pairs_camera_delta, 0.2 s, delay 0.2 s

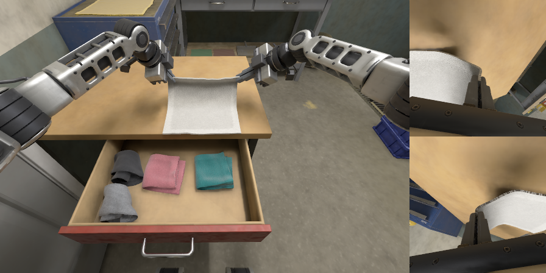R 121 -200 625, -65 15 74, 2 98 -19, 3. L -114 -198 622, 27 18 95, -1 -98 19, 3. Base. Head 0 49. Camera 1229, 0 -66 -75

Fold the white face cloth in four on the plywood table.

R: position x=+0 y=-1 z=+3 rotation rx=+0.6 ry=+0.1 rz=+0.1 grip=-3 | L: position x=+0 y=+0 z=+3 rotation rx=+0.7 ry=+0.0 rz=+0.0 grip=-3 | base forward=+0 left=+0 turn_left=+0.0 | head pan=-0.1 tilt=+0.1
